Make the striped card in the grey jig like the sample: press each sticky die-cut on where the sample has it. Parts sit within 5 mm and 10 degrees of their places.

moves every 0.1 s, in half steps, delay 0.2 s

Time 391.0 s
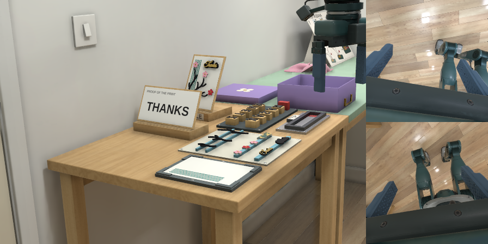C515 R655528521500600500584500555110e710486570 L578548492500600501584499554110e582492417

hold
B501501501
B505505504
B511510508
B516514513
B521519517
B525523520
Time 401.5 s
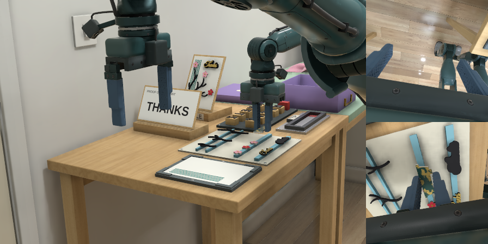C515 R550592571500600500584500445020e612519604 L484548450500600501557499582110e516492382

R462496409e420504469
R470500430e438504472
R482500453499500502500
R486500468
R488504468e477526488 Le498500499
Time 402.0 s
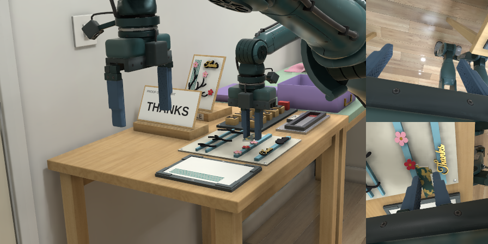C515 R541591548501600500583500445020e594519597 L483548449500600501557499582110e516492382

R486504463500498500500e482582486
R484504458e486640472
R475508439e471670437
R467512417501502498500e454652405
R462512407503502499500e447612391
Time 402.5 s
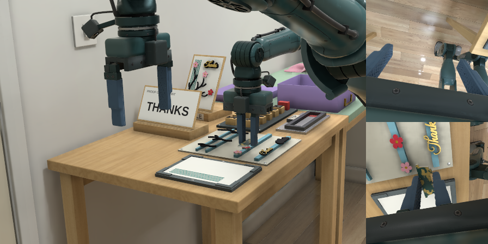C515 R536591538500600499584500446020e588545589 L484548450500600501557499582110e516492382

R463512405e449576392
R467512416e457546409
R472512429e467526426
R480510452e480514452
R488506473e490508474
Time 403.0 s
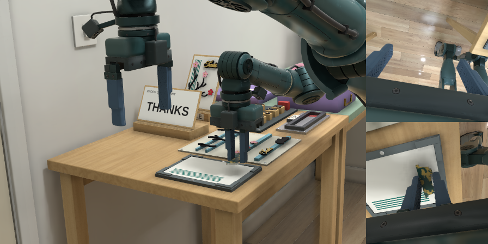C515 R527594515500600500583500445020e576564564 L484548449500600501557499582110e516492382

R494504489
hold
hold
R500506504
R498510505
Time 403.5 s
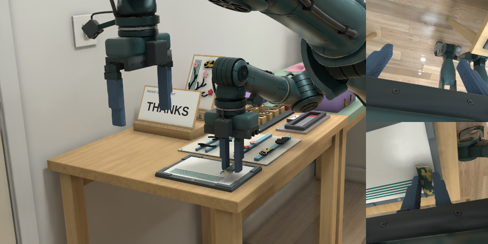C515 R525595509500600500583500445020e575565560 L484548449500600501557499582110e516492382

R498514505
R498514504
R499516502
R500516500
R500510500
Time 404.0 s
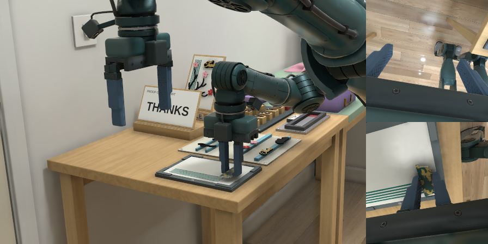C515 R524598510500600500583500445020e576566561 L484548449500600501557499582110e516492382

R500504500500500500510
R500502500500500500506
hold
hold
R500500500
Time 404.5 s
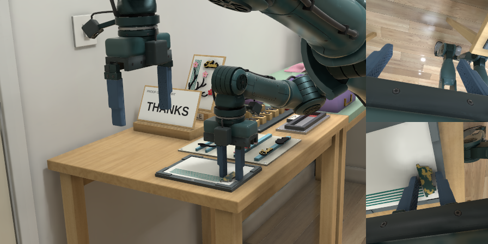C515 R524600510500600500583500445027e576566561 L484548449500600501557499582110e516492382

R500494500
R500488500
R500488500
hold
hold
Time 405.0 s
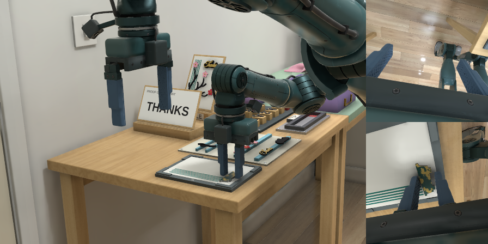C515 R524598510500600500583500445026e576566561 L484548449500600501557499582110e516492382

R498498499500500500473
hold
R500500500
hold
hold
hold
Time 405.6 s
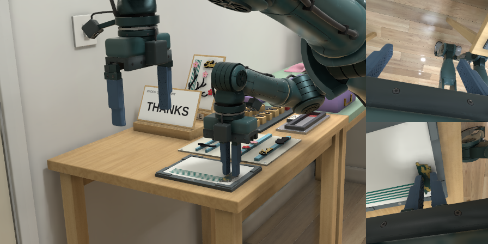C515 R524598510500600500583500445003e576566561 L484548449500600501557499582110e516492382

hold
R500504500
R500508500
R500510500
R500510500
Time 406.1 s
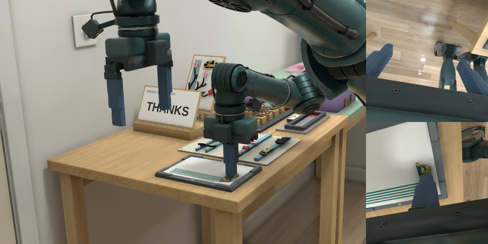C515 R524599510500600500583500445000e576566561 L484548449500600501557499582110e516492382

hold
hold
R500496500
R501484503
R509470510
R517464525500498500537
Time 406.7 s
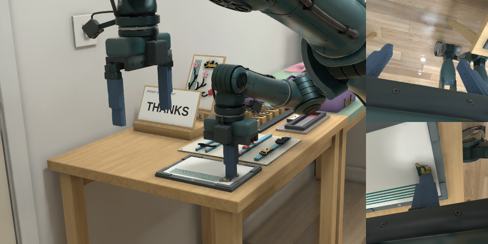C515 R524598510500600500583500445000e576566561 L484548449500600501557499582110e516492382

R531466549e522486549
R545470570500498500500e535470579
R554476585500496500500e550452601
R558480591e561442604
R560486592499496497500e575450592
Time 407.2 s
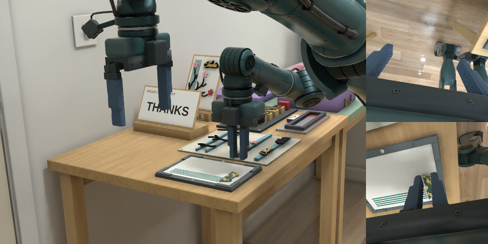C515 R532590523499600500584501446024e583559577 L484548449500600501557499582110e516492382

R562492593499496497500e585450584
R562496593500496500500e594460570
R560498592500496500500
R561502590
R559506589501496498500
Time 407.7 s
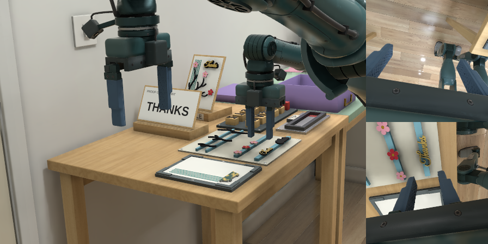C515 R548587548499600500586501449037e607548598 L484548449500600501557499582110e516492382

R553508583501496498500
R545508570500496500500
R533506549
R519506530501498498500
R510504513
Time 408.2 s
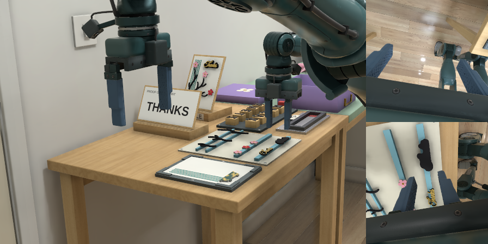C515 R562589569499600500588501452037e630543603 L484548449500600501557499582110e516492382

hold
hold
hold
R497516501
R497530501500502500500
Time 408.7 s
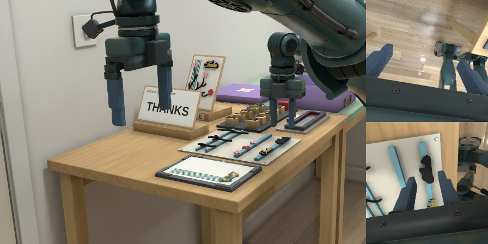C515 R564589571500600500588500453037e632543603 L484548449500600501557499582110e516492382

R499536502
R500534500
R500528500
R500520500
R500512500
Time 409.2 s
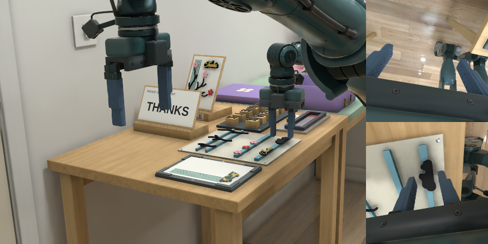C515 R564598572500600500588500452037e633546602 L484548449500600501557499582110e516492382

hold
hold
R500500500500500500463
hold
hold
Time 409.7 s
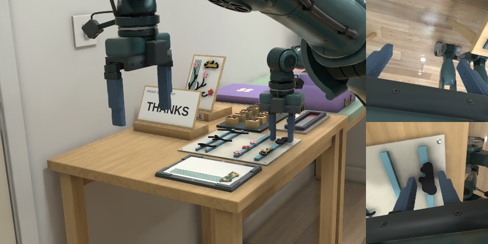C515 R564599572500600500588500452033e633546602 L484548449500600501557499582110e516492382

hold
R500498500
R500488500
R496476498e496486505
R488472493
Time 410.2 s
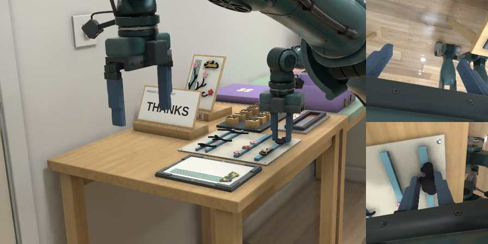C515 R564598572500600500588500452026e633546602 L484548449500600501557499582110e516492382

R474474484
R450476474
R427480461
R414486453
R409490449
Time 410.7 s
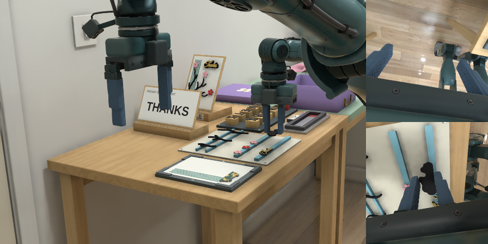C515 R554592566500600500588500452026e620546601 L484548449500600501557499582110e516492382

R409496449
R408500451e406500461
R406504450e410496456
R408506451e415496449
R407510448e418496442
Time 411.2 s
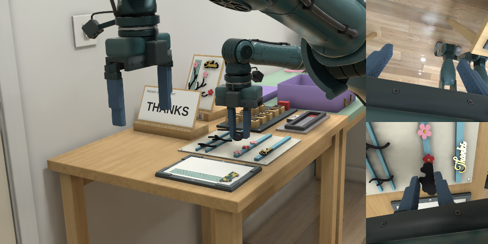C515 R529591553501600500588499452026e593548591 L484548449500600501557500582110e516492382

R410512451501500503500
R416512456
R429512462
R450512474
R470510484
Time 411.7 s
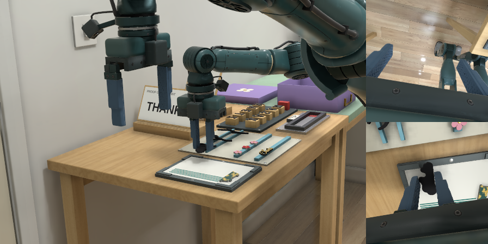C515 R507593540501600500588499452026e573546574 L484548449500600501557499582110e516492382

R485506494
hold
hold
hold
R500512500500498500500
R500524500
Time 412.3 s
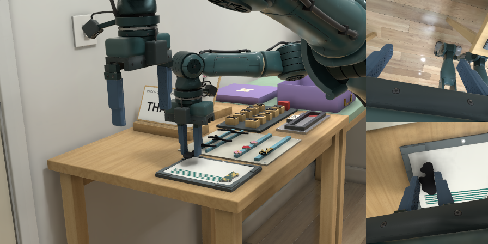C515 R502595537500600500588500452026e570546570 L484548449500600501557499582110e516492382

R500526500
R500520500
R500512500
R500506500500500500510
R500502500500500500506
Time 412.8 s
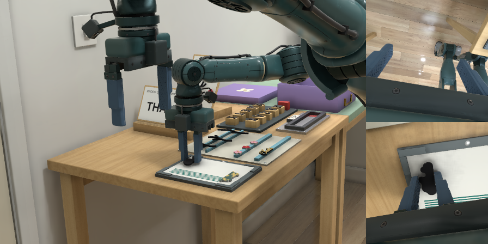C515 R502600537500600500588500453026e570549569 L484548449500600501557499582110e516492382

hold
hold
R500500500
R500494500
R500486500
hold
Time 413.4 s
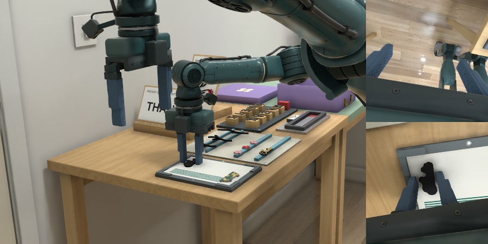C515 R502600537500600500588500453032e570548569 L484548449500600501557499582110e516492382

R500494500
hold
R500498500500500500468
R500500500
hold
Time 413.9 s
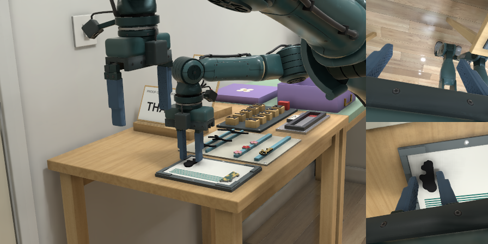C515 R502598537500600500588500453032e570548570 L484548449500600501557499582110e516492382

hold
hold
hold
R500502500
R500506500
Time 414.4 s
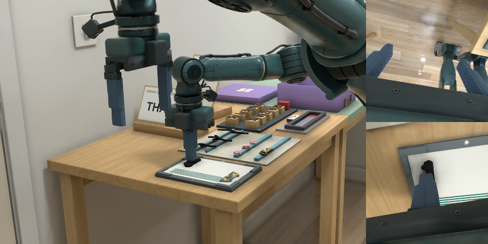C515 R502598537500600500588500453000e570548570 L484548449500600501557499582110e516492382

R500510500
R500510500
R500508500
hold
hold
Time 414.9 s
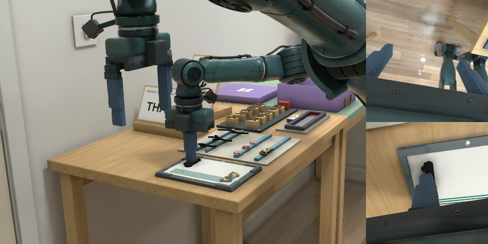C515 R502599537500600500588500453000e570548569 L484548449500600501557499582110e516492382

R500496500
R502482501
R512464503e505482518
R529456508500502500532
R556460516500504500500
R581468520500504500500
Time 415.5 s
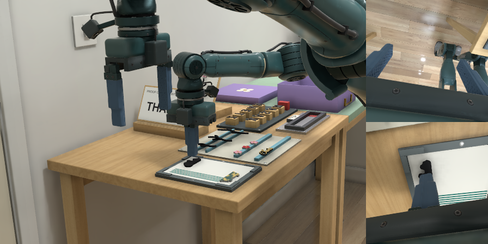C515 R505593538500600500588500453000e572546573 L484548449500600501557499582110e516492382

R597478523500504500500
R602484526498504499500
R606494527499504497500e580508557
R604502526499506497500
R597508523
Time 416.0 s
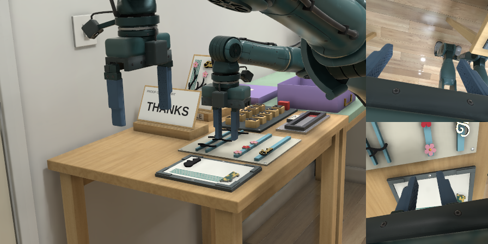C515 R530587545499600500586501449032e590548589 L484548449500600501557499582110e516492382

R582508521501504498500
R559510515501504498500
R535510509
R515506505
R506502501
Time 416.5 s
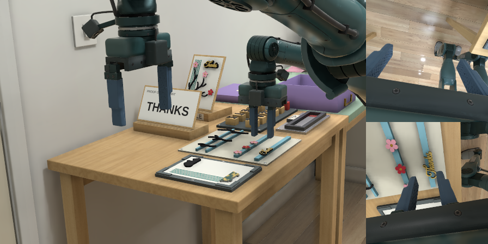C515 R549589550500600500584501446032e606550596 L484548449500600501557499582110e516492382

hold
R500500500
R500502500
R499514502
R498530504
R498536504
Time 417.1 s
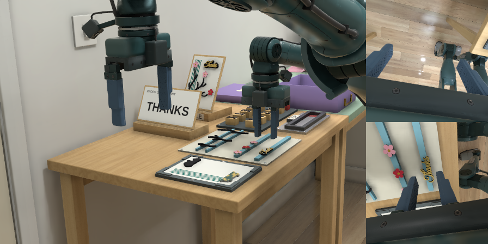C515 R550590550500600500584500446032e607551596 L484548449500600501557499582110e516492382

R499534502
R500528500
R499520502
R500512500
R500504500
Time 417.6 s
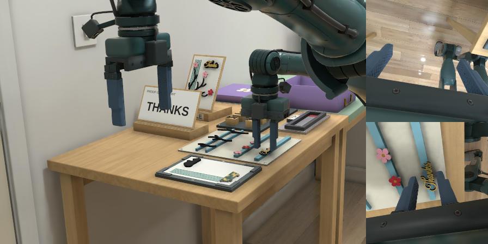C515 R549598550500600500584500446032e609554595 L484548449500600501557499582110e516492382

hold
R500500500500502500468
R500500500
R500500500500500500500
hold
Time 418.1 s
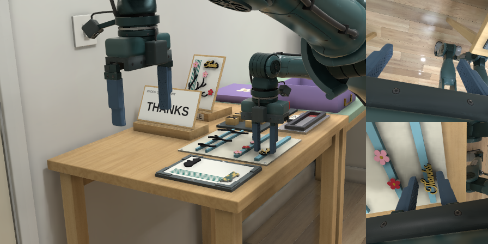C515 R549599550500600500584500446023e609554595 L484548449500600501557499582110e516492382

R500498500
R500488500
R498476499
R486468496
R471464492e464482497
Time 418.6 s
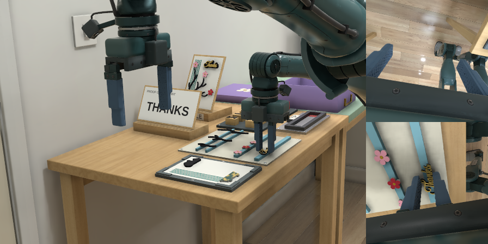C515 R549598551500600500584500446021e608553596 L484548449500600501557499582110e516492382

R443468486
R419478480
R402486474
R397494472
R395504471
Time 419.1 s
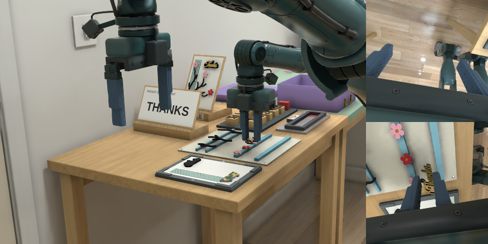C515 R535590547501600500584499446021e592550590 L484548449500600501557499582110e516492382

R394510473
R404514475
R419516480
R443516486
R465512491
